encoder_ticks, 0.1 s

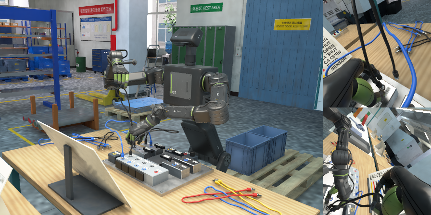R joints 75 43 -45 113 92 -70 -5, 451 -69 357, 19 26 -95, 33 89 31, 0, tips 17 34 107, 19 50 108, 7 45 63, -10 43 56, -22 42 51. L joints 72 37 -94 115 44 -46 65, 429 -6 88, -10 -28 -96, -85 53 -7, 23, tips 15 -28 124, 24 -66 125, 6 -66 125, -10 -40 66, -21 -39 60. Torso joints 451. Base. Camera 1358 1113 612, -69 -69 -23, -71 70 3
2901,2541,1532,3331,3090,1247,1996,0,17,34,107,19,50,108,7,45,63,-10,43,56,-22,42,51,2865,2474,984,3356,2546,1523,2784,23,15,-28,124,24,-66,125,6,-66,125,-10,-40,66,-21,-39,60,451,0,0,2048

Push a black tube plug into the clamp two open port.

2901,2541,1532,3331,3091,1246,1996,0,18,42,103,21,42,103,7,45,63,-10,43,56,-21,41,51,2865,2474,984,3355,2546,1523,2783,23,15,-27,125,24,-66,125,6,-66,125,-10,-40,66,-21,-39,60,451,0,0,2048
